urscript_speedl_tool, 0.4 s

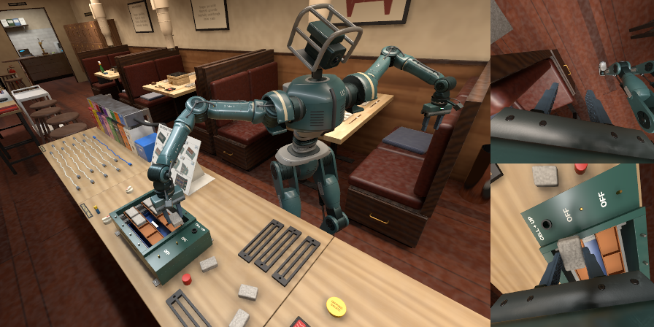R -339 660 684, 0 100 0, -80 0 -60, 39. L 854 574 1092, 0 100 1, -99 0 -12, 52. Base. Camera 814, -5 54 84, 100 9 0

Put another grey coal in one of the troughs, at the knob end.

speedl(in_tool([-0.077, 0.010, 0.037, 0.00, -0.01, -0.33]), a=5) # right
rq_move(183) # right
speedl(in_tool([0.000, 0.000, 0.000, 0.00, 0.00, 0.00]), a=5) # left
rq_move(134) # left
set_base([0.000, 0.000, 0.000])
